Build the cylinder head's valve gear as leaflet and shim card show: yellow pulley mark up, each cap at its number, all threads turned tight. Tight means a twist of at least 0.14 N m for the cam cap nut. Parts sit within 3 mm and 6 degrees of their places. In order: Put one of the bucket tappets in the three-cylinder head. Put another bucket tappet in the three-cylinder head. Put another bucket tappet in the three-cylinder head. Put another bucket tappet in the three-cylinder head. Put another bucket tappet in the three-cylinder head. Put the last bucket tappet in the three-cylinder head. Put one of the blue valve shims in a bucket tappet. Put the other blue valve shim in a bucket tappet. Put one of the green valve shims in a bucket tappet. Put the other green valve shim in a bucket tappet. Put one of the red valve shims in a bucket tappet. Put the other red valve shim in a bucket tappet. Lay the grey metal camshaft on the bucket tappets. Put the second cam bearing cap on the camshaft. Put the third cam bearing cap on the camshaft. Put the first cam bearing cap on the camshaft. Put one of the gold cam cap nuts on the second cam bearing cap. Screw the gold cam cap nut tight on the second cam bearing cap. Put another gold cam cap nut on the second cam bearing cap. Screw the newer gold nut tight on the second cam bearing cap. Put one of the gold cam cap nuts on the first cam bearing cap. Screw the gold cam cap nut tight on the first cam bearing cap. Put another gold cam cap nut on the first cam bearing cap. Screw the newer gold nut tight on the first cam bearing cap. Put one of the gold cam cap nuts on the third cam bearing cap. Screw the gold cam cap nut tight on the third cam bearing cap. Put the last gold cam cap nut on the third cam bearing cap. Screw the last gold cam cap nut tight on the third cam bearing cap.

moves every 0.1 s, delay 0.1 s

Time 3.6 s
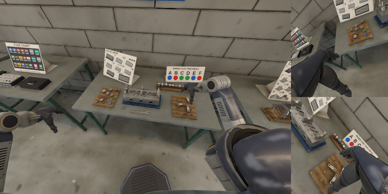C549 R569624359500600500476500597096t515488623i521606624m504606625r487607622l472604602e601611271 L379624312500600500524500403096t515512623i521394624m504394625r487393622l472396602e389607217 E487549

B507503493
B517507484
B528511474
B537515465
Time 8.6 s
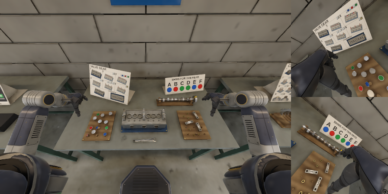C549 R597624339500600500499500600096t515488623i521606624m504606625r487607622l472604602e607611246 L402624337500600500501500400072t515512623i515395624m506456575r490460566l479462561e389608243 E500549

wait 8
L501506496500500503500t500497501i500508502
L502514492500500506500t500489502i500517502
L504523486500500509500t500489501i500516501
L505531482500500512500t500488500i500511500
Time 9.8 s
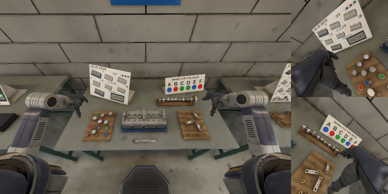C549 R597624339500600500499500600096t515488623i521606624m504606625r487607622l472604602e607611246 L402627336496600500501500400063t515508624i515404626m506456575r490460566l479462560e391609241 E500549

L505536480500499515500t500491500i500510500e523520475
L505539479500499516500t500489500i500512500e526518472
L506540479500500516500t500488500i500510500e525514471
L506539480500500517500t500490500e503496475
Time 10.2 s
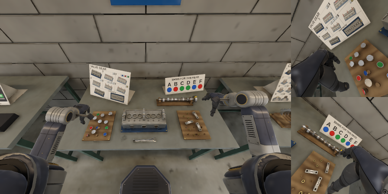C549 R597624339500600500499500600096t515488623i521606624m504606625r487607622l472604602e607611246 L403643328475597499502500400041t515494625i515420626m506456575r490460566l479462560e401618230 E500549

L506536481500500515500t500502500e481480484
L504534483500500513500t500496500i501508499m500500499r500500499l500499499e479480493
L503531488500500509500t500498500i500500499e486487500
L502527493t500495500i500498500e490491505
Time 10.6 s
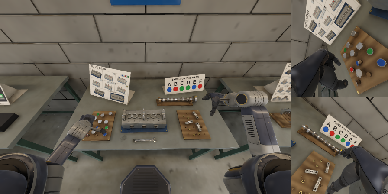C549 R597624340500600500499500600096t515488623i521606624m504606625r487607622l472604602e607611247 L405658320454589499502500400031t515488625i515427625m506456574r490460566l479461560e398613222 E500549

L501521497499500501500t500496500e490492508
L500516498m500500501r500500501e490492509
L500509499500500500500e493495506
hold
